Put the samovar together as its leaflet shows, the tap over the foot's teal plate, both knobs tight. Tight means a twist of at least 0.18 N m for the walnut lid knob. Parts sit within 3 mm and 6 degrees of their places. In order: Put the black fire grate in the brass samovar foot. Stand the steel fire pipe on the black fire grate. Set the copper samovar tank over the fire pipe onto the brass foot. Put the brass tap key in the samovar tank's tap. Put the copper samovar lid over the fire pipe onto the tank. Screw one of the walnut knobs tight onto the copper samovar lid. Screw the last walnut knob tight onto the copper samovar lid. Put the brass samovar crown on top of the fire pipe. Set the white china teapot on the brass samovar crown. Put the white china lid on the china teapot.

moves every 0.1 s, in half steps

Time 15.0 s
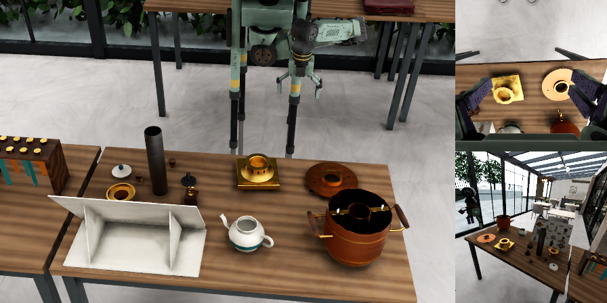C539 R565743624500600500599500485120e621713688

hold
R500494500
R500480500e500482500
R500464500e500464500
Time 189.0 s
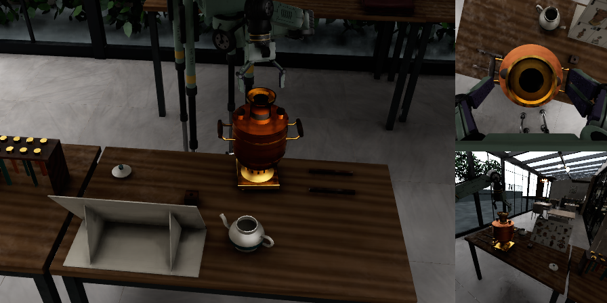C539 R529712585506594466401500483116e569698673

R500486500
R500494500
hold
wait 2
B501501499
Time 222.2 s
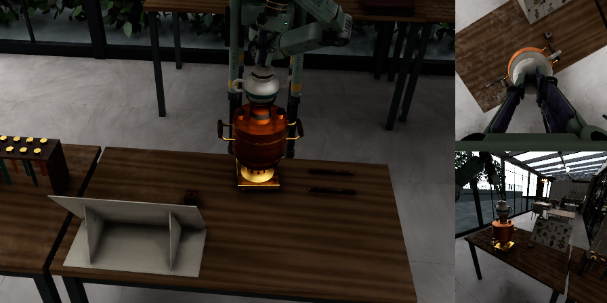C539 R530687587481595475419499558015e595690642

R499514498
R502512499
R500508500
hold
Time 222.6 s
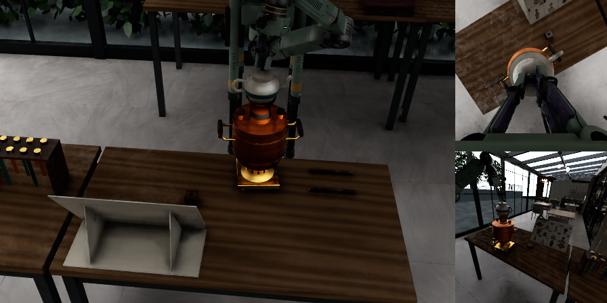C539 R530689586481595475419499558015e597692642

hold
R500500500500500500518
hold
hold
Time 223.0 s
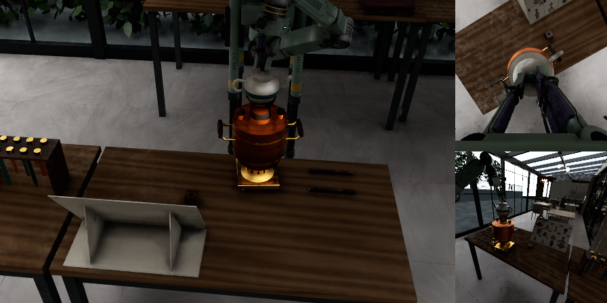C539 R530690587481595475419499558021e597692642

hold
hold
hold
hold
R504494505
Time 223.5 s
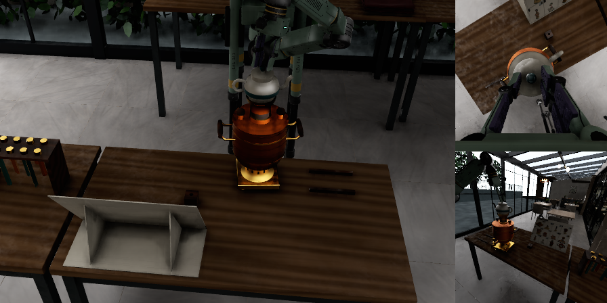C539 R530690587481595475419499558034e597692642

R507488510
R512478516
R515472524
R516470535e508482524
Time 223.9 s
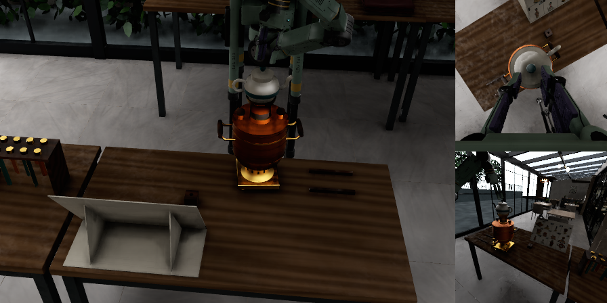C539 R533685591481595475419499558034e597690643

R514472547499500498500e512482531
R514480559e519488533
R511490569e523492538
R509496573e526496543
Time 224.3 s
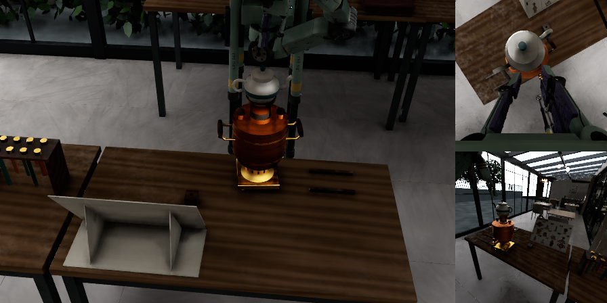C539 R535681604482595474419500558034e601687651

R507498574e525496541
R506500570e523498538
R505502558e518500531
R505502544e512500523
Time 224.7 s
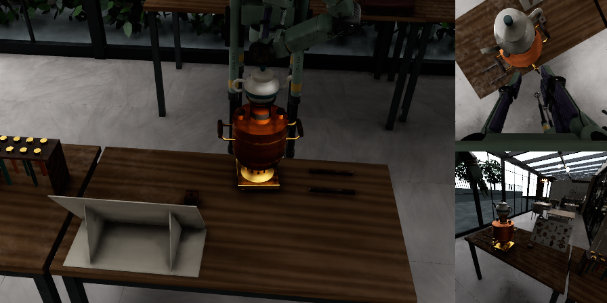C539 R537681618482595473419501558034e606687659

R503500525e508498514
R501500512
R501500504
hold
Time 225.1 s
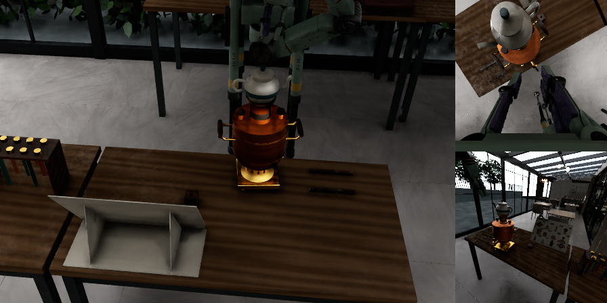C539 R537681620482595474419500558034e607687661

hold
hold
hold
hold
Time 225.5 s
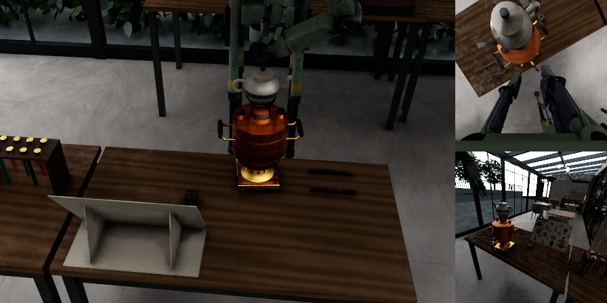C539 R537681620482595474419500558034e607687661

hold
hold
hold
hold
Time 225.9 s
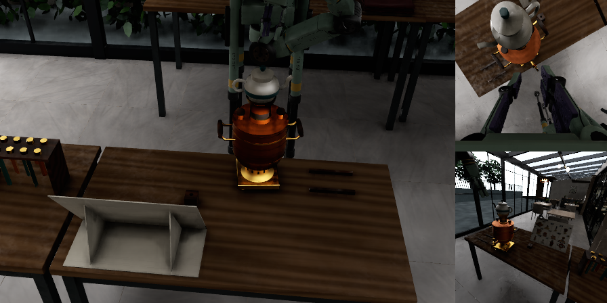C539 R537681620482595474419500558034e607687661

done
